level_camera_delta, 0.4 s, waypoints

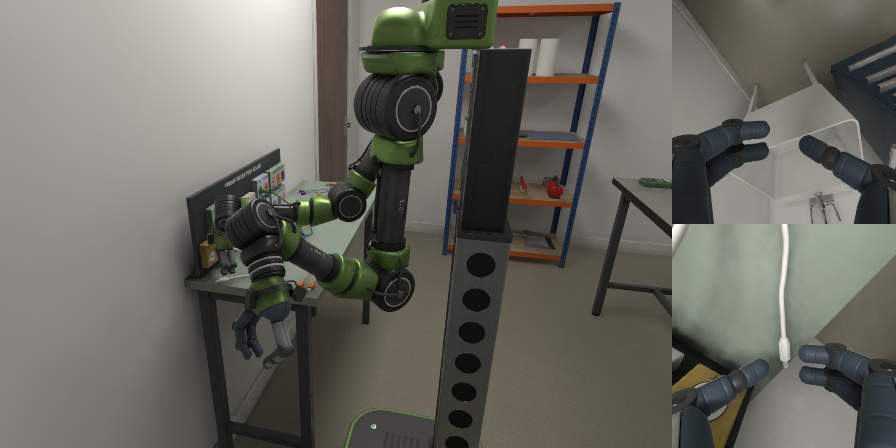R -351 644 1212, -5 100 1, 48 4 -87, 27, tips 0 -22 130, 12 22 130, -12 21 131. L -131 493 596, -16 96 -25, 69 -7 -72, 27, tips 0 22 129, 12 -21 131, -12 -21 130. Base. Camera 1544, 0 37 93, 100 0 0

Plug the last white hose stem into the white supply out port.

R500542502500505500499t500500500i500501500m500501500 L500500500500500500501t500501501i500499500m500500500 B500500500
